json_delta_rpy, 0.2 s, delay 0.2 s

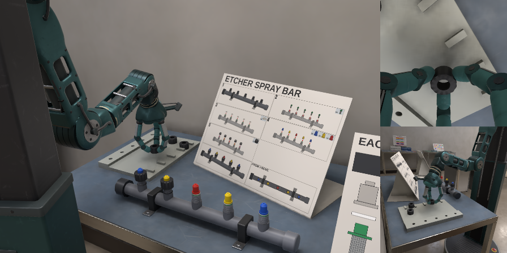R 473 -119 53, 0 -1 -100, -100 1 0, 26, tips 0 -21 152, 18 11 152, -18 11 152. Base. Camera -610 -416 556, 92 15 -37, 14 -99 -6

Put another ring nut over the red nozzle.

{"arm": {"position": {"x": -46.9, "y": -26.1, "z": 17.9}, "rotation": {"roll": 0.0, "pitch": 0.0, "yaw": -0.5}, "grip": 0.07, "thumb": {"thumb_x": 0.0, "thumb_y": 3.0, "thumb_z": -1.5}, "index": {"index_x": -3.1, "index_y": -1.6, "index_z": -2.5}, "middle": {"middle_x": 3.5, "middle_y": -2.5, "middle_z": -2.6}}}
